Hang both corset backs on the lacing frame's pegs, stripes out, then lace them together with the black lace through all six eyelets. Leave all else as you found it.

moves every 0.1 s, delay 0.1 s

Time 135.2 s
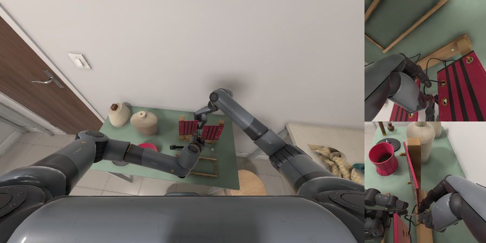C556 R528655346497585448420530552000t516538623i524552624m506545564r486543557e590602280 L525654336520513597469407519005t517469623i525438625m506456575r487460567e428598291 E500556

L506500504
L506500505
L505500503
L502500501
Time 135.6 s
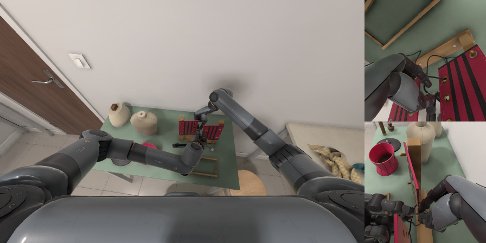C556 R528655346497585448420530552000t516538623i524552624m506545564r486543557e590602280 L527654338520514597469407519005t517469623i525438625m506456575r487460567e430599292 E500556

hold
hold
hold
hold
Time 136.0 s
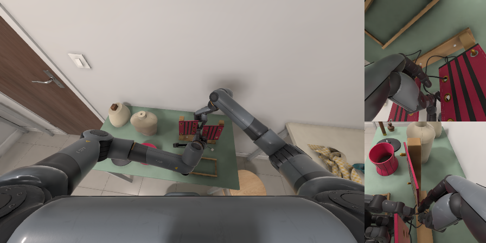C556 R528655346497585448420530552000t516538623i524552624m506545564r486543557e590602280 L527654338520514597469407519005t517469623i525438625m506456575r487460567e430599292 E500556

hold
hold
Lt500496500i500505500
L500499499
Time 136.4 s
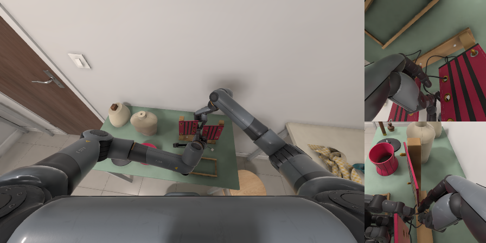C556 R528655346497585448420530552000t516538623i524552624m506545564r486543557e590602280 L527654338520514597469407519004t517468623i525439625m506456575r487460567e430599292 E500556

Lt500496500i500505500
Lt500496500i500505500
Lt500496500i500505500
Lt500496500i500506500
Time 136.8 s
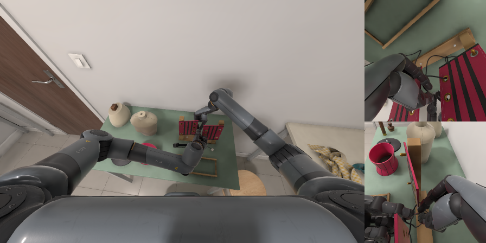C556 R528655346497585448420530552000t516538623i524552624m506545564r486543557e590602280 L527654338520514597469407519000t517463624i524445625m506456575r487460567e430599292 E500556

Lt500499500i500506499
Rt503506499 Lt500497499m500500499r500500499
Lt501496499m500500498r500499498
Lm500500497
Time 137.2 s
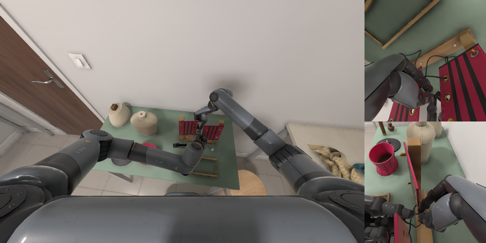C556 R528655346497585448420530552000t516538623i524552624m506545564r486543557e590602280 L527654338520514597469407519000t516463624i524448625m506456574r487460566e430599292 E500556

Lr500500498
Lm500500498r500500498
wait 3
Li500503499
Lt500500499i500498500m500500501r500500501
